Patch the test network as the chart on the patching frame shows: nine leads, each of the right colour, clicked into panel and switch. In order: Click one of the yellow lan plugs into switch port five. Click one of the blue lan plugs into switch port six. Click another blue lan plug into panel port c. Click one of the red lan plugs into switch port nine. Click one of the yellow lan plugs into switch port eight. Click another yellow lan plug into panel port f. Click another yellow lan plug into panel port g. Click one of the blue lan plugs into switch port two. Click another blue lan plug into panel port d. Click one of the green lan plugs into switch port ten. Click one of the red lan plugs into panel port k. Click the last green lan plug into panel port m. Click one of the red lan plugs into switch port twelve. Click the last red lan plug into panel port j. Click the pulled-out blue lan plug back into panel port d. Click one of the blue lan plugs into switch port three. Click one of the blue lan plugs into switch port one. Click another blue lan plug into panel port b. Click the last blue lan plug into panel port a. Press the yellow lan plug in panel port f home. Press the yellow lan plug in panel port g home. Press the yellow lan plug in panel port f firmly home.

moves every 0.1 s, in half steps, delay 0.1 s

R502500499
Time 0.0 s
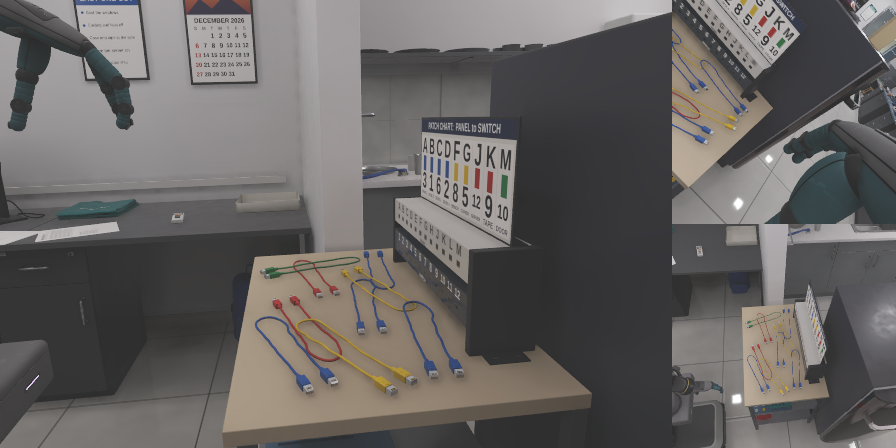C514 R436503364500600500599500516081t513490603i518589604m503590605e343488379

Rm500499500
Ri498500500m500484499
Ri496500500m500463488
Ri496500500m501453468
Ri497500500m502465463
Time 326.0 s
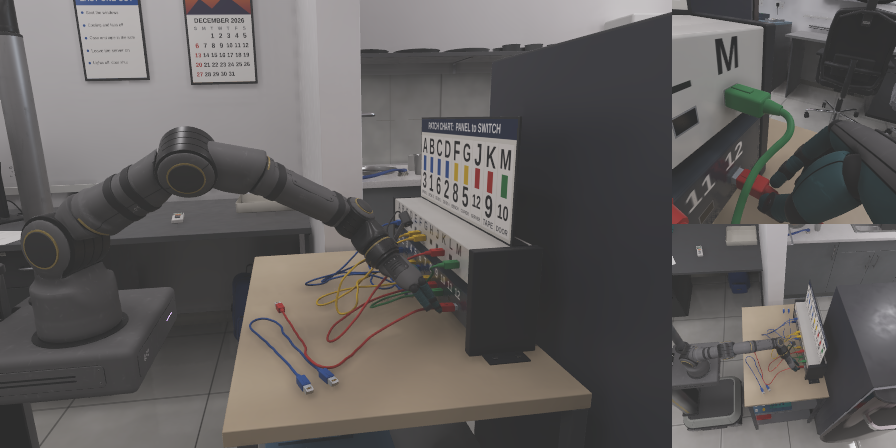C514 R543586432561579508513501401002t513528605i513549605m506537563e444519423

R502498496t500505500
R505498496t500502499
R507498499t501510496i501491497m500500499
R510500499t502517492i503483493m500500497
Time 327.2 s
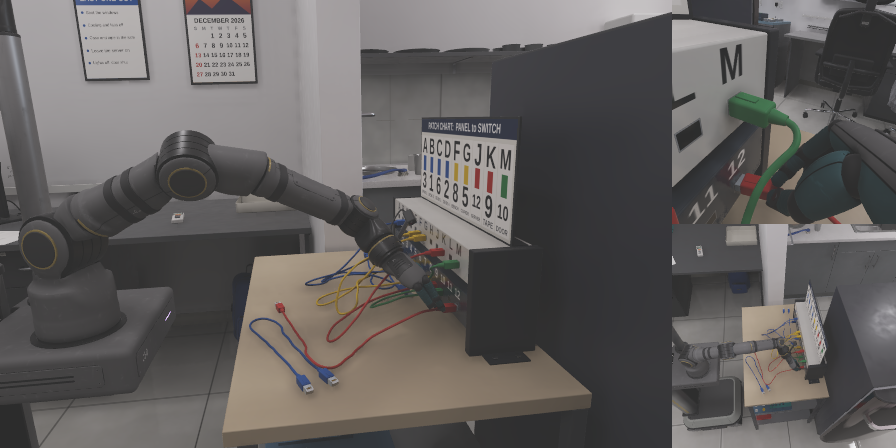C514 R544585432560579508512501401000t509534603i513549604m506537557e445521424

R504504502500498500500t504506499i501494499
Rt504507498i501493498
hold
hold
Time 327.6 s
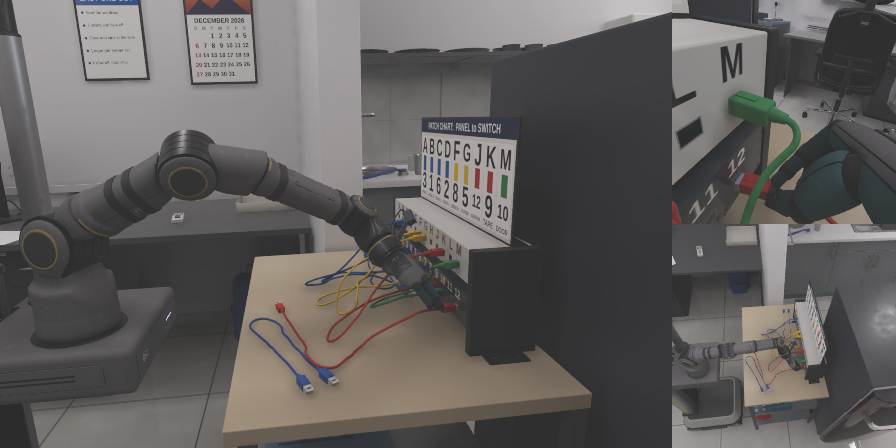C514 R544585432560580508512501401000t510534604i513548604m506537558e445521424

hold
R507502502500498497500
R504502502
R500502500
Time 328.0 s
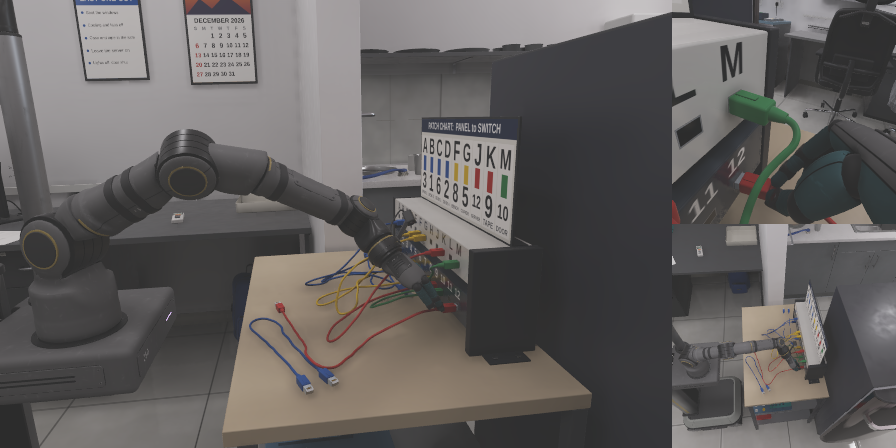C514 R544586432560579508512501401000t510534603i513548604m506537558e445520423

R499502498
R497502500t502505499i501495499m500500499
hold
Rm499500500
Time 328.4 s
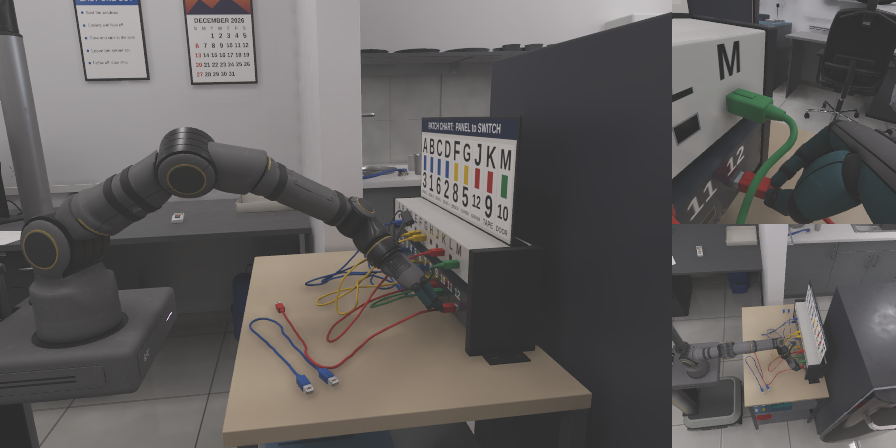C514 R544586432561579508513501401000t511534604i513548604m506537558e444520423

hold
Rt501505498
Ri501494498
Rt500505498m500500499
Rt500504499i500496499
Rt500501500i500499500m501500500
R499500498t500499500i500501500m500500501
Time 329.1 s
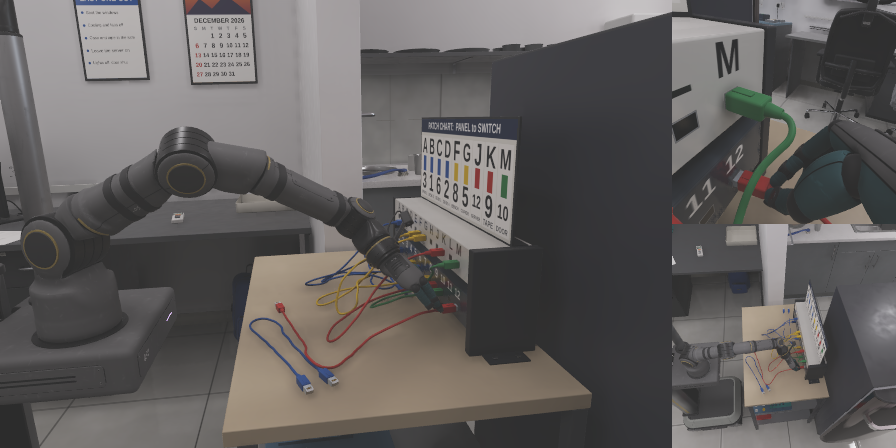C514 R543586432561579508513501401000t511534604i514548605m505537557e444520423

Rt500499500i500501500
Rt500498500i500502500
Rt500497500i500503500
Rt501492500i500507500
Rt501492500i499507500m500500502
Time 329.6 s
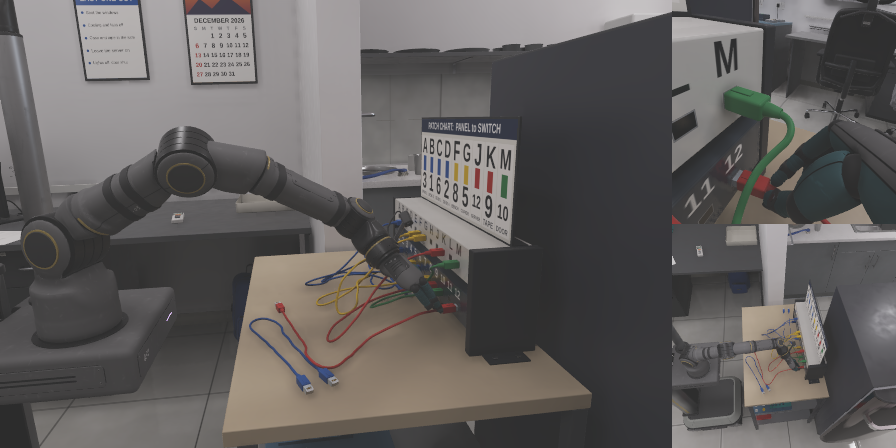C514 R543586432561579508513501401000t511532604i514551605m505537558e444519423

Rt501493500i499504500m500499503
hold
Rm500500502
hold
